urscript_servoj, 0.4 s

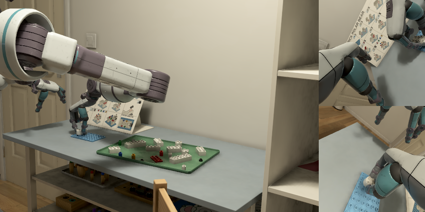R joints 92 43 -83 105 78 -50 -18, 660 -31 41, 1 -4 -100, 24 97 -4, 14, tips 23 33 153, 25 79 154, 9 56 79. L joints 77 52 -67 129 13 -74 40, 679 148 142, 40 26 -88, -84 48 -24, 119, tips 22 14 152, 30 -130 154, 6 -130 154. Torso joints 431. Camera -1048 -1081 567, 92 34 -20, 35 -94 3
servoj([1.6110, 0.7472, -1.4540, 1.8281, 1.3692, -0.8786, -0.3155]) # right
rq_move(226) # right
set_thumb([0.023, 0.033, 0.153]) # right
set_index([0.025, 0.079, 0.154]) # right
set_middle([0.009, 0.056, 0.079]) # right
servoj([1.3384, 0.9066, -1.1655, 2.2570, 0.2215, -1.2863, 0.6939]) # left
rq_move(0) # left
set_thumb([0.022, 0.014, 0.152]) # left
set_index([0.030, -0.130, 0.154]) # left
set_middle([0.006, -0.130, 0.154]) # left
set_torso([0.431])

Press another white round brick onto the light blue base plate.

servoj([1.6082, 0.7445, -1.4548, 1.8221, 1.3666, -0.8769, -0.3191]) # right
rq_move(255) # right
set_thumb([0.027, 0.062, 0.144]) # right
set_index([0.028, 0.053, 0.145]) # right
servoj([1.3382, 0.9073, -1.1653, 2.2568, 0.2220, -1.2851, 0.6940]) # left
